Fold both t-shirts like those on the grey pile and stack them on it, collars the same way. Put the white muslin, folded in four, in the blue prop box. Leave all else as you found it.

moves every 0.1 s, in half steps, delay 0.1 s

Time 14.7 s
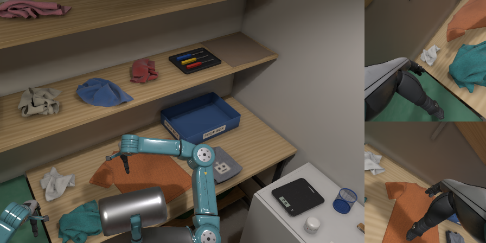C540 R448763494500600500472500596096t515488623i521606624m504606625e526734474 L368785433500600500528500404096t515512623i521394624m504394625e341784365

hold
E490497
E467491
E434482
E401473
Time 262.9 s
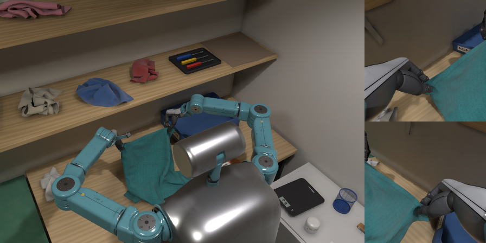C540 R492769554474594477434500576000t515539625i522550626m508550625e592724528 L439769521531594514540500408000t514460625i521448626m503451627e413724421

Re501506503 L500498500e497506501
Le496510500
R500500500e502516504 Le494514501
Re501516506 L500494500e494514501
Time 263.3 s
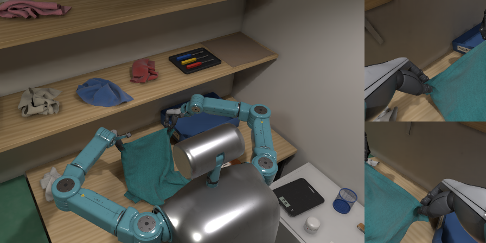C540 R492769554474594477434501576000t515539625i522550626m508550625e592726528 L439769520531594514540500409000t514460625i521448626m503451627e412726421

Re501520506 Le493518503
R500498500e500522507 Le493520503
Re500524507 Le492522505
Re500526507 Le492524505
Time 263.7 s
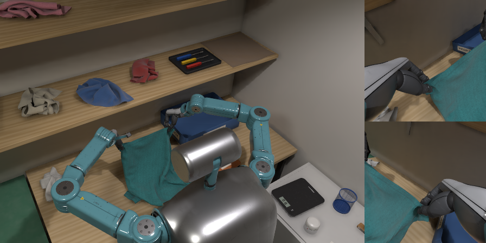C540 R492768554474594477434500576000t515539625i522550626m508550625e592730530 L439768521531594514540500409000t514460625i521448626m503451627e411729422

Re499526509 Le494524506
Re497526508 Le493526507
Re496526510 Le493526507
Re496526510 Le493524507
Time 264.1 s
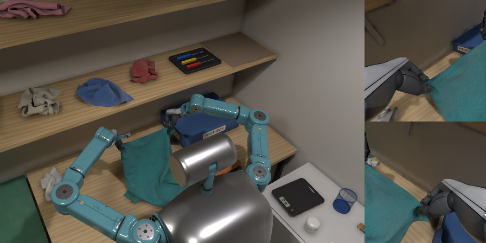C540 R492768554474594477435500576000t515539625i522550626m508550625e592735531 L439768520531594514540500409000t514460625i521448626m503451627e409735423

Re496526510 Le495524508
Re496524507 L500500500e495522508
R500500500e496520507 Le496518507
Re496518507 Le496516507
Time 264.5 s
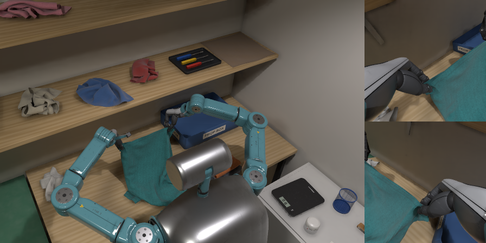C540 R492768554474594477434500576000t515539625i522550626m508550625e591741533 L439768521531594514540500409000t514460625i521448626m503451627e408740424

L502502501
Re498512503 L499502502e497512505
R501500498 Le498510503
L500504500
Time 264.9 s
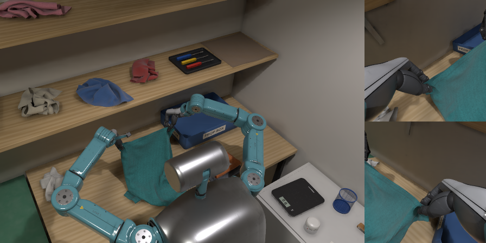C540 R492768554474594477434500576000t515539625i522550626m508550625e590744534 L439768521531594514540500408000t514460625i521448626m503451627e407742425

hold
hold
hold
hold
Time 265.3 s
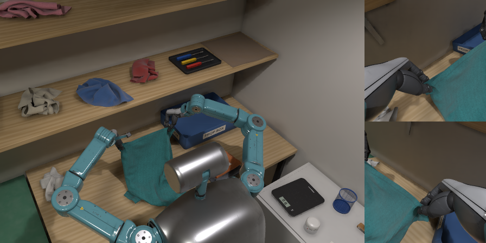C540 R492768554474594477434500576000t515539625i522550626m508550625e590744535 L439768520531594514540500408000t514460625i521448626m503451627e407743426

hold
R500500500
hold
hold
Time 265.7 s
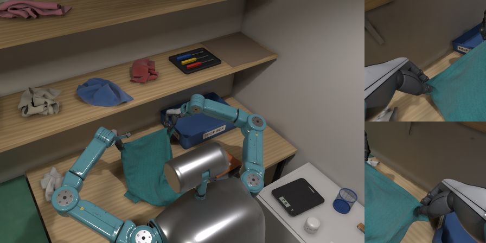C540 R492769554474594477434500575000t515539625i522550626m508550625e590745535 L439769521531594514540500408000t514460625i521448626m503451627e407743426

hold
hold
R496508502 L498508503
R494516506501500498500 L494516506499500502500
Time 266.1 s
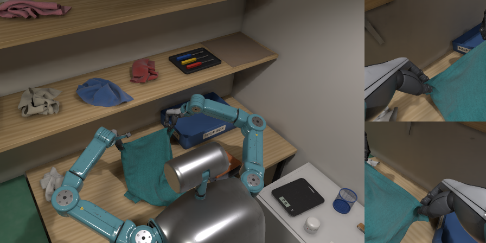C540 R492769554474594477434500575000t515539625i522550626m508550625e590745535 L439769521531594514540500408000t514460625i521448626m503451627e407743426

R493522507502500497500 L493522507498500503500
R493522507 L493522507
R493522507504500498500 L493522507500500504500
R492524509504500498500 L492524509
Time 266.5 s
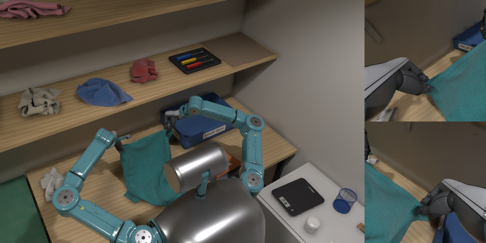C540 R491773556476594478434501575000t515539625i522550626m508550625e589746535 L438773522530595513540500409000t514460625i521448626m503451627e407745427

R489526510502500497500 L491524511498500503500
R488526511502500497500 L491526511498500503500
R489526510504500498500 L490528512498500503500
R490528512504500498500 L491528514500500504500
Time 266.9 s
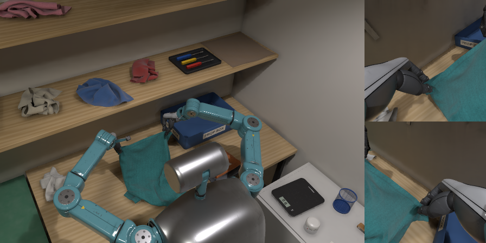C540 R489778558478595480434501575000t515539625i522550626m508550625e586748536 L436778524527595512540500409000t514460625i521448626m503451627e407747428

R490528512504500498500 L491528514500500504500
R489528514502500497500 L489528514498500503500
R489528514503500495500 L489530514498500503500
R489530514 L489530517500500504500
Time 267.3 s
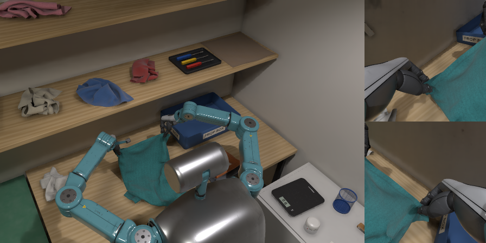C540 R487784560480596482434500575000t515539625i522550626m508550625e584750536 L434784527525596511540500408000t514460625i521448626m503451627e408749431

R488530516504500498500 L489530517498500506500
R487528518505500496500 L489528517498500506500
R487528518505500496500 L488528519498500506500
R488528519505500496500e481502500 L487528520e508504517
